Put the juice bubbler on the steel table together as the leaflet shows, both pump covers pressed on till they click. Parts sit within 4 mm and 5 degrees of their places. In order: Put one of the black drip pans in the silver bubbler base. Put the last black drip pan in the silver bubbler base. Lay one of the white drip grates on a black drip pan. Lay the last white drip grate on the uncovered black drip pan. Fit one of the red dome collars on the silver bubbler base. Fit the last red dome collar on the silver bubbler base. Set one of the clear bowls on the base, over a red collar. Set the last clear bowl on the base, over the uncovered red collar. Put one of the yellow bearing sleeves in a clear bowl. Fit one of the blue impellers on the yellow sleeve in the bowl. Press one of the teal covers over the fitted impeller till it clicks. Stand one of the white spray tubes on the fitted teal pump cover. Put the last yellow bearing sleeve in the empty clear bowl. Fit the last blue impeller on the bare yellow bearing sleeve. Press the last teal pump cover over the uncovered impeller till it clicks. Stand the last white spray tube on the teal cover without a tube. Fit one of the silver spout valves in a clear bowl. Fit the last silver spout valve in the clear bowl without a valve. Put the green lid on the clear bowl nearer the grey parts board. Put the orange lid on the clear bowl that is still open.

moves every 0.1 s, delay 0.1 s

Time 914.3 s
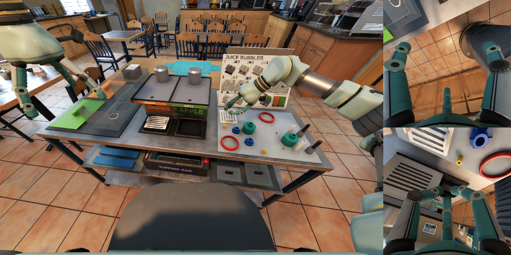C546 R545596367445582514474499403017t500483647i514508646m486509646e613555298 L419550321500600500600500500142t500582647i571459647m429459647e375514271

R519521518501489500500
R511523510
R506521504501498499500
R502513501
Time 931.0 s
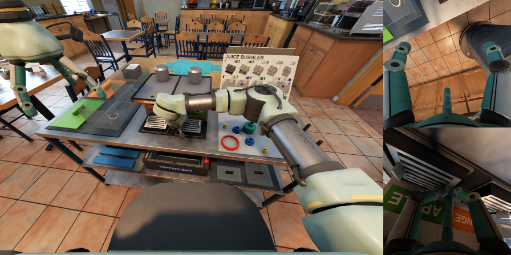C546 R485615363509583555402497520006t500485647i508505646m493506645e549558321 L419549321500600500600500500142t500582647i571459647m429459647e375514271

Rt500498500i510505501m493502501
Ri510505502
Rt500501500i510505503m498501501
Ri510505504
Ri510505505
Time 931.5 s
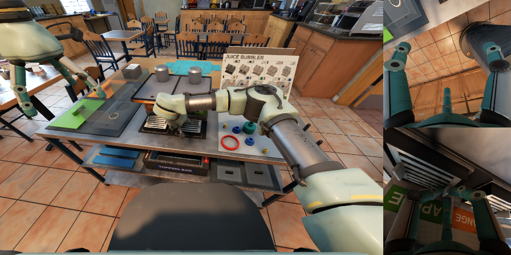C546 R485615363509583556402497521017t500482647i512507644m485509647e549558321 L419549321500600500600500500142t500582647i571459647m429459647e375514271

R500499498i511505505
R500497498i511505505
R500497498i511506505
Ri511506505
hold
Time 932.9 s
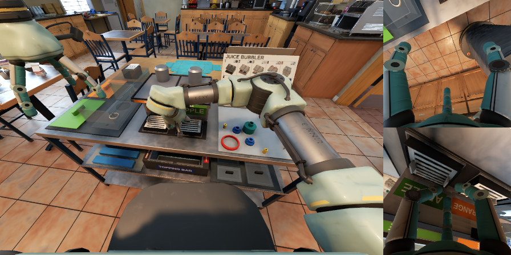C546 R485604354509583555402497520030t500477647i523513649m484511646e550548321 L419549321500600500600500500142t500582647i571459647m429459647e376514271

R552489470488497501500t500474500i521512499m474515499
R558495473486497501500t500481500i518510500m483510500
R560496475486496500500m491505500
R561497478486496500500m497502500
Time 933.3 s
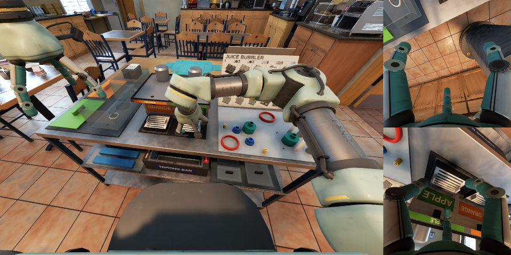C546 R500598344506589544401498516089t500447647i544525647m453527646e567545319 L419549321500600500600500500142t500582647i571459647m429459647e375514271

R562497480486496500500m499500500
R562498483486497501500i500501499
R563498486487497501500
R563499488487497501500
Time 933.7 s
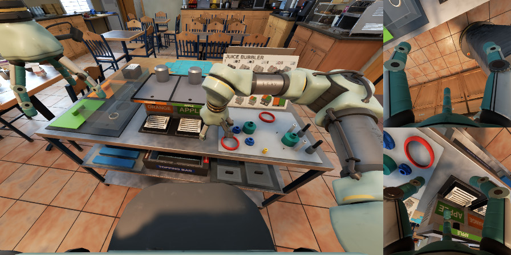C546 R522597336503596529401500512097t500444647i549528647m450528647e590546313 L419549321500600500600500500142t500582647i571459647m429459647e375514271

R563498490488497500500
R561498491488497500500
R557498492489497500500
R550499493489497500500
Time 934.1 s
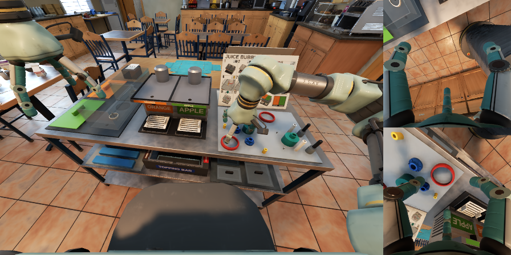C546 R544597332501599514400500508097t500444647i549529646m450528647e609547301 L419549321500600500600500500142t500582647i571459647m429459647e375514271

R543499494491497500500
R533499495493498500500
R525499496495499500500
R514499497
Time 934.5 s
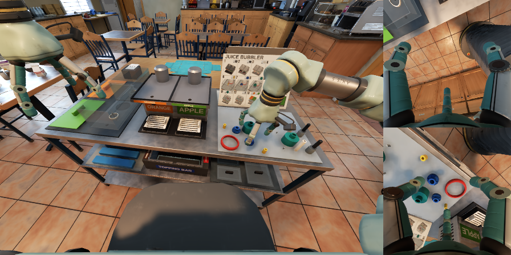C546 R560597330500600503400500504097t500444647i549529646m450528647e619547292 L419549321500600500600500500142t500582647i571459647m429459647e375514271

hold
hold
hold
hold
hold
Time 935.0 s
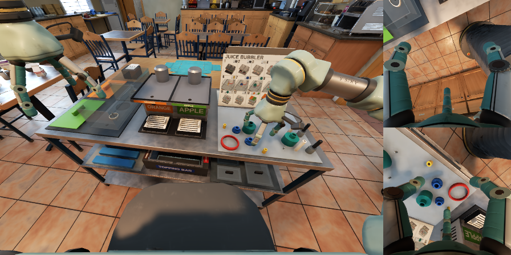C546 R563597329500600500400500504097t500444647i549529646m450528647e621547290 L419549321500600500600500500142t500582647i571459647m429459647e375514271

R500497499 L500497499
R500492499e499491501 L500492499e501493502
R500484499e499483501 L500484499e501485502
R500475499e499475501 L501475498e501477502
R501469499e499473501 L501469498e503472502
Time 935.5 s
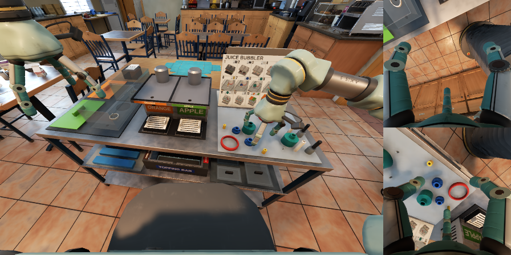C546 R563597329500600500400500504097t500444647i549529646m450528647e621546290 L419549321500600500600500500142t500582647i571459647m429459647e375514271

R501468499e499473501 L500469498e503472502
R500471499e499474501 L500472499e502473502
R500473499e499475502 L500474499e501474502
R500474499e499474502 L500473499e501474502
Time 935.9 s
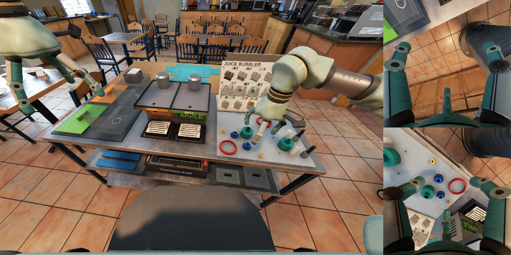C546 R563595329500600500400500504097t500444647i549529646m450528647e621546290 L419548321500600500600500500142t500582647i571459647m429459647e375513271

R500473499e499474501 L500473499e501474502
R500473499e499474501 L500473499e501475502
R500474499e499475501 L500474499e501475502
R500476499e499477502 L500476499e501476503
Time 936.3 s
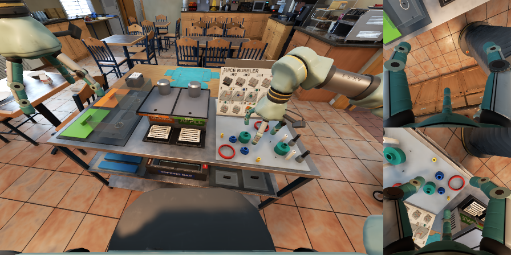C546 R563595329500600500400500504097t500444647i549529646m450528647e621545290 L419548321500600500600500500142t500582647i571459647m429459647e375513271

R500482499e499480502 L500481499e499480503
R500489499 L500489498
hold
hold
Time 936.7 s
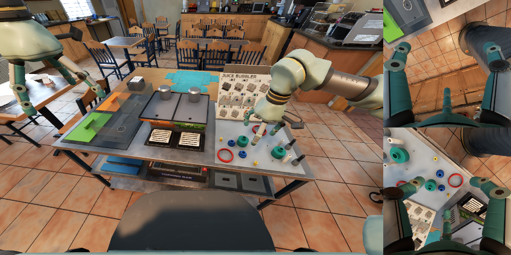C546 R563597329500600500400500504097t500444647i549529646m450528647e621546290 L419549321500600500600500500142t500582647i571459647m429459647e375514271

hold
hold
hold
hold
B504505504
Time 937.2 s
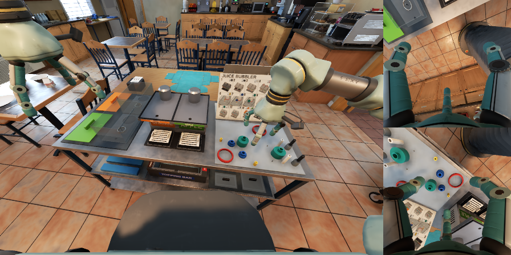C546 R563597329500600500400500504097t500444647i549529646m450528647e621546290 L419549321500600500600500500142t500582647i571459647m429459647e375514271

B512513511
B522524520
L494502504 B531534528
B537543534
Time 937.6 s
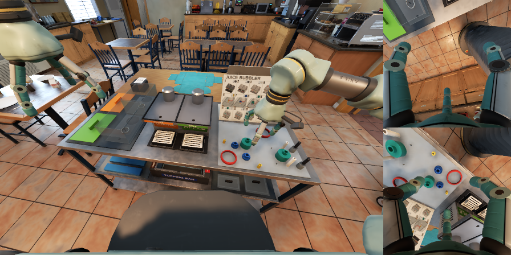C546 R563597330500600501400500504097t500444647i549529646m450528647e619546292 L418548322499600500600501500142t500582647i571459647m429459647e373514274

B542549538
B544551540
R501497495 B543550541
B540546538
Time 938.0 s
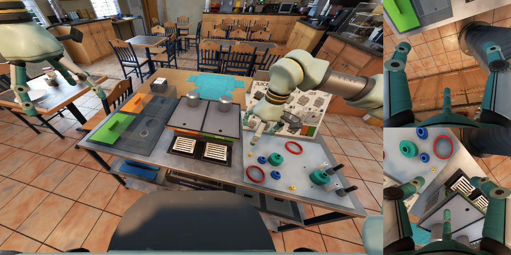C546 R563597329500600500400500504097t500444647i549529646m450528647e621546289 L418550321500600499600500500142t500582647i571459647m429459647e375514271

B535540533
B528532526
B519522518
B510511509
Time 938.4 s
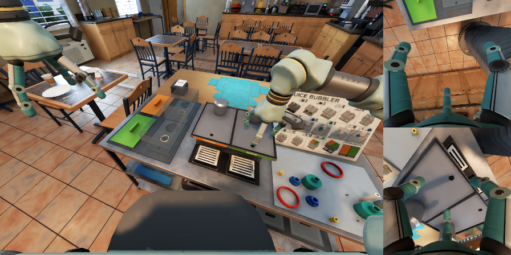C546 R564597328501600500400501504097t500444647i549529646m450528647e623546288 L419550320500600500600500500142t500582647i571459647m429459647e376514270

hold
hold
hold
hold
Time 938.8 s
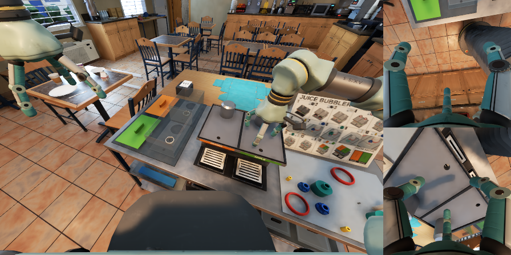C546 R564597328500600500400500504097t500444647i549529646m450528647e622546289 L420549320500600500600500500142t500582647i571459647m429459647e375514271

hold
hold
hold
hold
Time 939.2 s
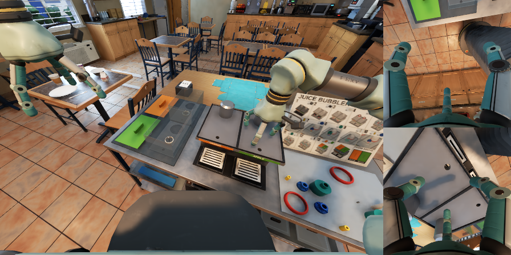C546 R563597329500600500400500504097t500444647i549529646m450528647e621546289 L419549321500600500600500500142t500582647i571459647m429459647e375514271

hold
hold
hold
R507499492
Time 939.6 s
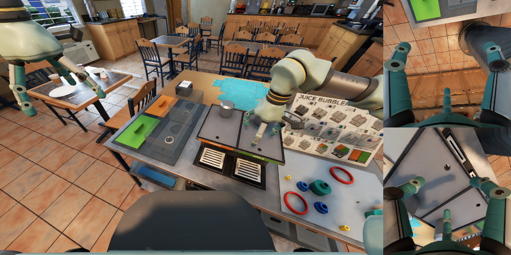C546 R563597329500600500400500504097t500444647i549529646m450528647e621546290 L419549321500600500600500500142t500582647i571459647m429459647e375514271

R515498483
R525498472
R531497466
R537497460
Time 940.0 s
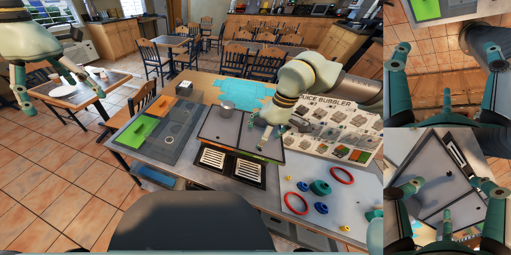C546 R568597324500600500400500504097t500444647i549529646m450528647e626547284 L419549321500600500600500500142t500582647i571459647m429459647e375514271

R542497456
R544498453
R545499452
R544505452
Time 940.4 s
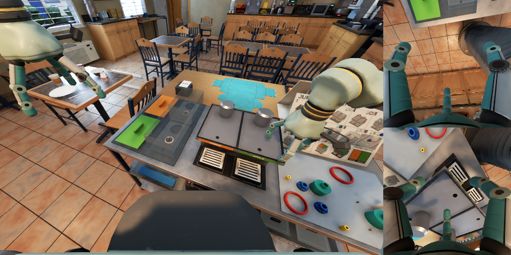C546 R582596310500600501400500504097t500444647i549529646m450528647e636548266 L419549321500600500600500500142t500582647i571459647m429459647e375514271

R542512453
R538525457
R533537463
R527548471
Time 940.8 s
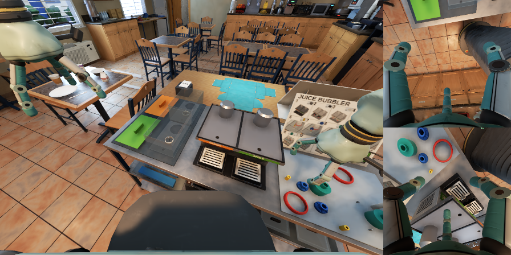C546 R597600293500600501400500504097t500444647i549529646m450528647e643554242 L419549321500600500600500500142t500582647i571459647m429459647e375514272

R521554477
R515557483
R510556487
R506550492e499506495
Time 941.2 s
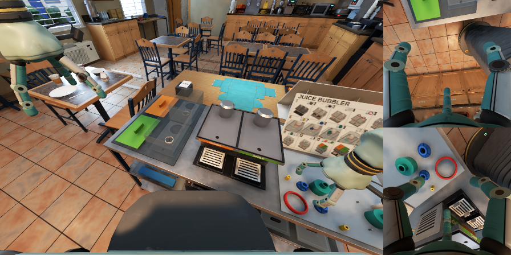C546 R605619285500600500400500504097t500444647i549529646m450528647e644558226 L419549322500600500600500500142t500582647i571459647m429459647e375514272

R503543495
R501533498
R500524498
R500513499
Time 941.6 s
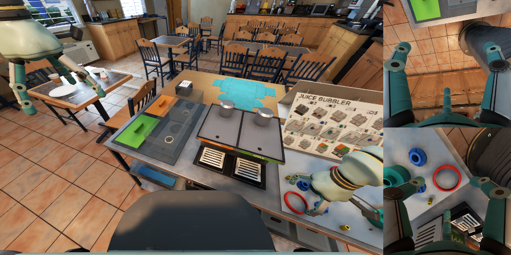C546 R607635282500600500400500504097t500444647i549529646m450528647e644559225 L419548322500600500600500500142t500582647i571459647m429459647e375513272

hold
hold
hold
hold
hold
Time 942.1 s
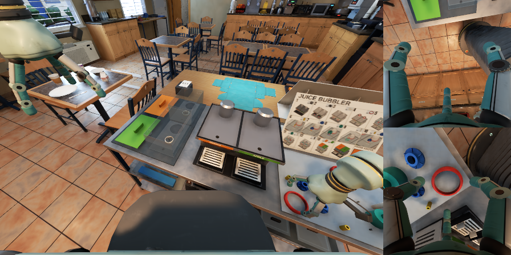C546 R607639282500600500400500504097t500444647i549529646m450528647e644559226 L419548322500600500600500500142t500582647i571459647m429459647e375513272

R499499499
R498499500
hold
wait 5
R500507498
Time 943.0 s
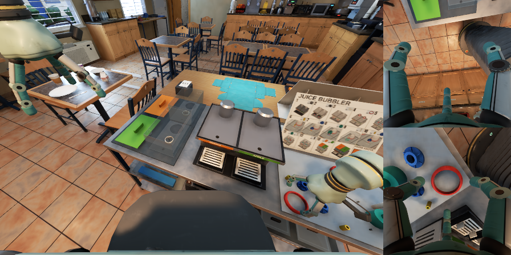C546 R607639283500600500400500504097t500444647i549529646m450528647e644559227 L419548322500600500600500500142t500582647i571459647m429459647e375513272

R500516498500499500500
R501523498
R501524499t500504500i496497500m504498500
R500522499i495497500
